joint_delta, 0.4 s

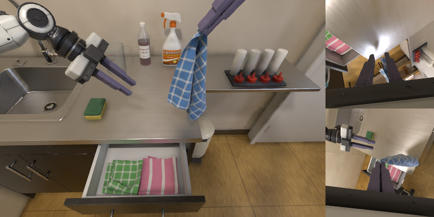R joints 103 36 -63 80 114 -94 -135, 503 -93 1262, 10 58 -81, 20 -81 -56, 2. L joints 92 47 -86 88 119 -65 -77, 539 109 1069, 10 -64 -76, 90 -27 35, 27. Torso joints 400. Base. Head 0 46. Camera 151 0 1371, 70 0 -72, 0 -100 0

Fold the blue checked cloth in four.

R494483504459544453385498 L499500500500500501500500 B500500500 E500500
